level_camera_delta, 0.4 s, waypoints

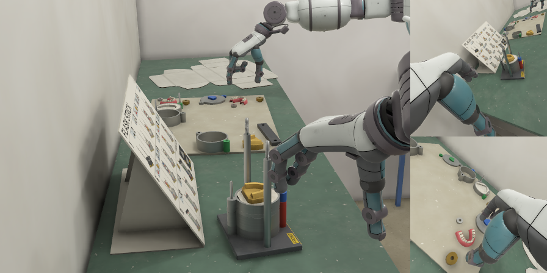R 118 528 1921, -4 100 0, -97 -4 -25, 54, tips 21 8 153, 22 112 155, 8 54 93. L 154 358 669, -4 97 23, 69 19 -70, 119, tips 22 14 152, 30 -130 154, 6 -130 154. Base. Camera 620, -1 36 93, 100 4 0

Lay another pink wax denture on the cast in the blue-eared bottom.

R500506499500500500478t500516500i500486500m500500500 B500500500
